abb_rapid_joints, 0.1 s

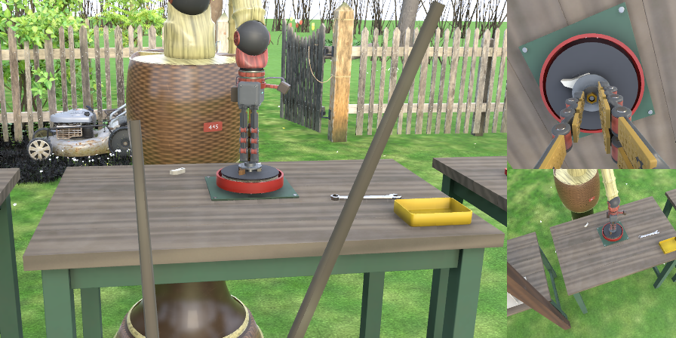R joints 7 23 39 94 1 23 121, 538 -58 91, 0 0 -100, 78 -62 -1, 19. Torso joints 384. Base. Camera 1823 -777 455, -84 48 -27, 49 87 2
MoveAbsJ [6.7,23.5,39.4,94.2,0.5,22.9,121.3], vmax, fine, tool0;
g_MoveTo 19.0;
Set_torso [384.2];
Set_base [0.0,0.0,0.0];

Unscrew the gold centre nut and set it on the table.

MoveAbsJ [6.5,23.3,39.6,94.4,-0.4,22.4,132.8], vmax, fine, tool0;
g_MoveTo 6.0;
Set_base [0.3,0.1,0.0];
